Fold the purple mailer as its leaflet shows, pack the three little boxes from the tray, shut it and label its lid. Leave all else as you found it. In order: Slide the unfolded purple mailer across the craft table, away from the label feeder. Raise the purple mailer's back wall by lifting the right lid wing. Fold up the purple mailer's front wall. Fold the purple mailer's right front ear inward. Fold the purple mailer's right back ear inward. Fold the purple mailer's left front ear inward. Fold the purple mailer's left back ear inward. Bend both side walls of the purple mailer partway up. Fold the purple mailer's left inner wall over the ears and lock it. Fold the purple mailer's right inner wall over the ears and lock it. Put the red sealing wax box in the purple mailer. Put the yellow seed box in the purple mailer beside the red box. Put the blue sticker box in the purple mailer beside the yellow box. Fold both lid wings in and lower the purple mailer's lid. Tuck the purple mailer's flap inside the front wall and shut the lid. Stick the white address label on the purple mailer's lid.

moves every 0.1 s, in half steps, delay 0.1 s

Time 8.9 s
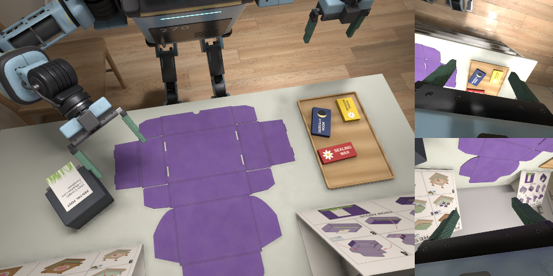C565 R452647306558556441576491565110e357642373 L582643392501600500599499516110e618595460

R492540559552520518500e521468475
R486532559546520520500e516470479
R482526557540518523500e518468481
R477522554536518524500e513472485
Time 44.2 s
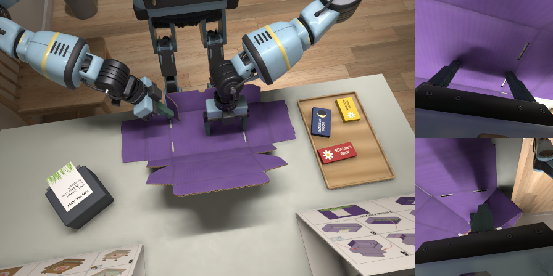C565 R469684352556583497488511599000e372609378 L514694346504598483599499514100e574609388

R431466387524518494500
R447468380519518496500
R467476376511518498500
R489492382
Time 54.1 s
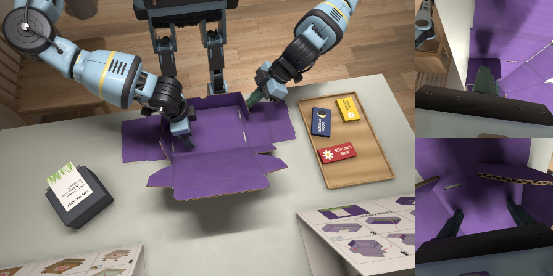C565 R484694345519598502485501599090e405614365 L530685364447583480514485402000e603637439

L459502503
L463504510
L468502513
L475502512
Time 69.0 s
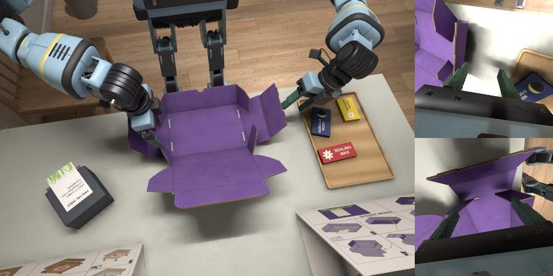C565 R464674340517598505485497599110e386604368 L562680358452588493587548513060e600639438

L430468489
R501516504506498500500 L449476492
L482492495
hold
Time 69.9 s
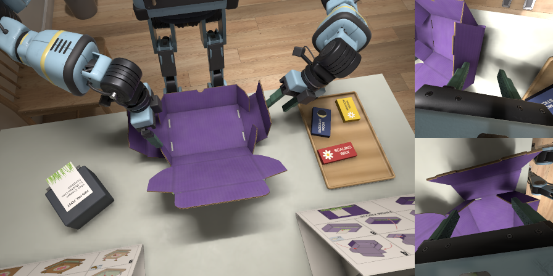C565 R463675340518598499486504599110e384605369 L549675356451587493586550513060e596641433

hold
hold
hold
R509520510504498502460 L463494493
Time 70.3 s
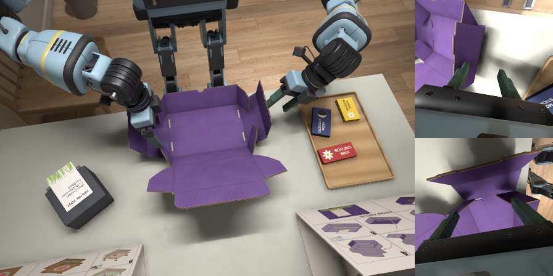C565 R463675340518598499486504599110e384605369 L549675356451587493586550513060e596641433

R514524515503498500460 L434488490500500497500
R514528515503498500460 L448492491
R511530512504498502460 L480496496
R512532510506498500460 L499500499
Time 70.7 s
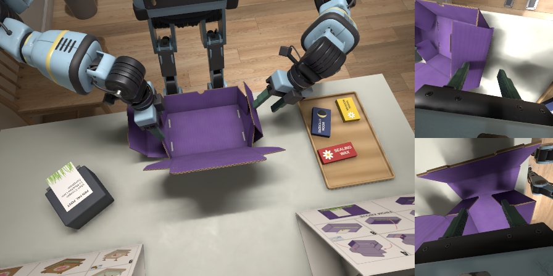C565 R465676341518598497486505599063e385606369 L540673355452587493587549513060e592642429

R514532509506498500460
R511532506510500502470
R508528506514500503500
R506518503
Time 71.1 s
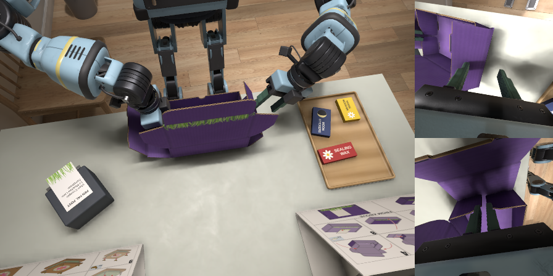C565 R468681343517598502485500599010e388608368 L540673355452587493586549513060e592642429

R503514503506500500500
R500514503
hold
hold
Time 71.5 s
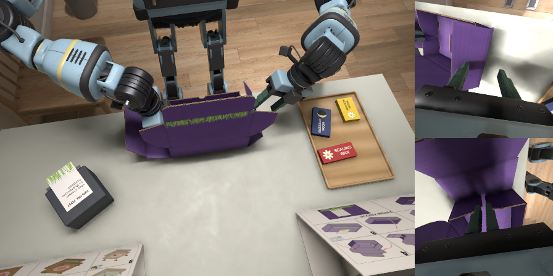C565 R468681343517598506485497599010e390609368 L540673355452587493586549513060e592642429

hold
hold
L499504499
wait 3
L473504495502500493500
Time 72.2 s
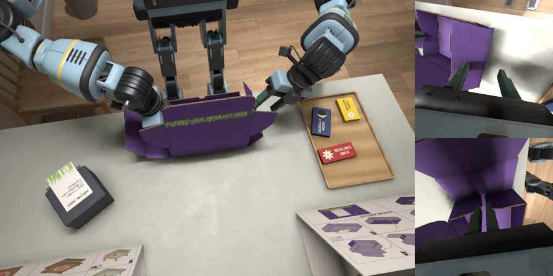C565 R468681343518598506485497599010e390609368 L540673354452587493586549513060e592642429

L448508491502500487500
L441514486496500481500
L451518482488498475500
L467520482483498475500
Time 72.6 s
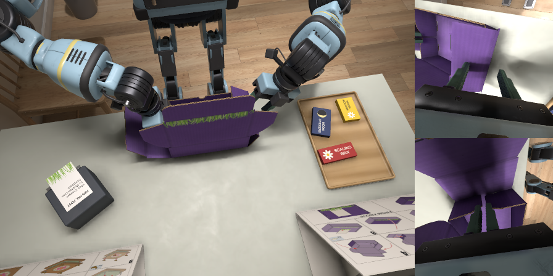C565 R468681343518598506485497599010e390609368 L532675353459591492590542512060e587643425

L477520481481498474500
L487524482480496472500
L494526484478494474500
L499524487478494474500
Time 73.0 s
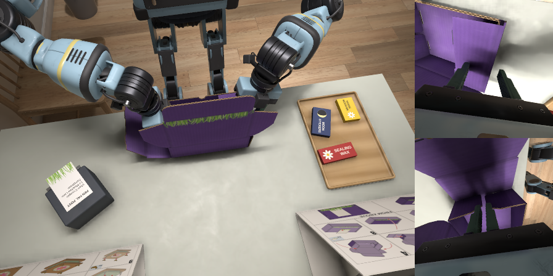C565 R468681343518598505485497599010e390609368 L526679349478595479596525510060e582645422

L502522490477492475500
L506528489475492476500
L508536488475492479500
L509538489478494482500
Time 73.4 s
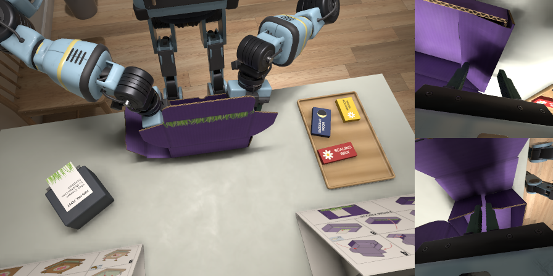C565 R468681343518598505485497599010e390609368 L526683347496592462599509512060e580647423

L510534491479494486500
L507522493488496492500
hold
hold
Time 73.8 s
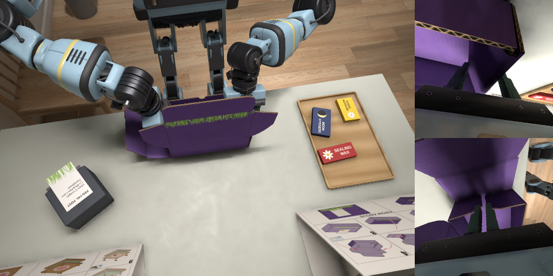C565 R468681343518598505485497599010e389609368 L528689346507586449599501515060e579650427

hold
L504504496492500497460
L507504496486500497460
L506502497490500498460
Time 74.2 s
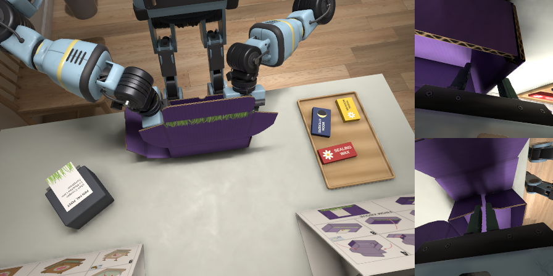C565 R468681343518598506485497599010e390609368 L528690345508584446599500514045e579650427

L506500497496500498463
L510500496
L504500499
L497494500
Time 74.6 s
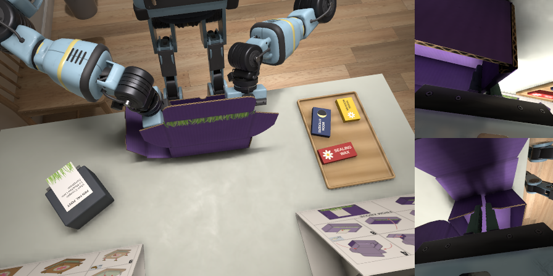C565 R469681343518598506485497599010e390609368 L529689345509582443599500515009e580650429

L497492500
L497492500
hold
L497502500
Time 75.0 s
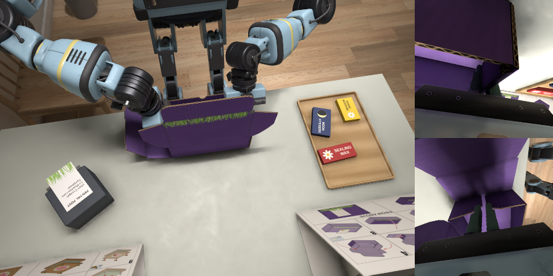C565 R468681343518598506485497599010e389609368 L529688345511582443599498515009e580650428

L497506500
L497506500
hold
hold
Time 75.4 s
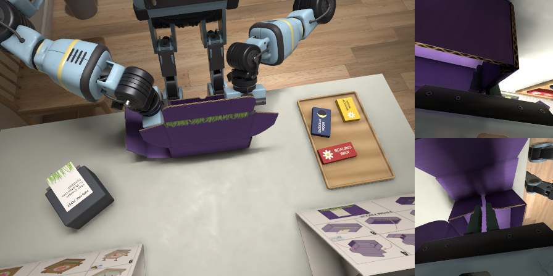C565 R469681343518598505485497599010e390609368 L529689345510582443599499515009e580650429

hold
L500504500500500503509
L500510500
L503516500500500503500
L503524500
L501530501501500501509
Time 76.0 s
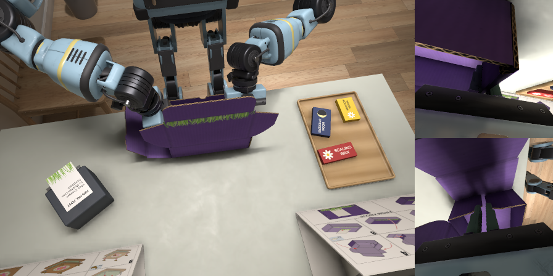C565 R469681343518598505485497599010e390609368 L529689345509581443599500515010e580650429

L501536501e501500504
L501532499
L501534499
hold
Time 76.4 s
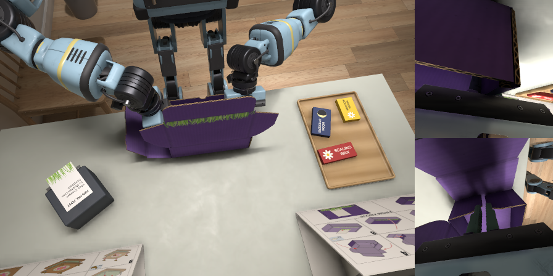C565 R469681343518598505485498599010e390609368 L529691345509582443599500515010e580650429

hold
hold
hold
R480476508503512503540 L503526497
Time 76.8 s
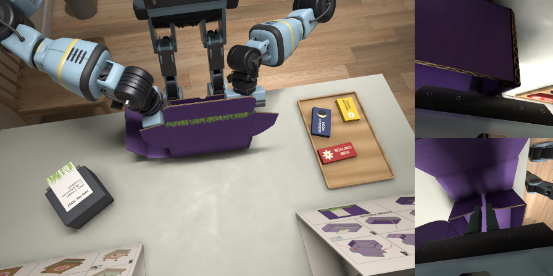C565 R469681343518598505485498599010e390609368 L529692345508583444599500515010e580650429

R459440511506526503540 L503522497
R431434501508550503540e431458520 L503520497
R411454495511568503531
R405478492514578501500
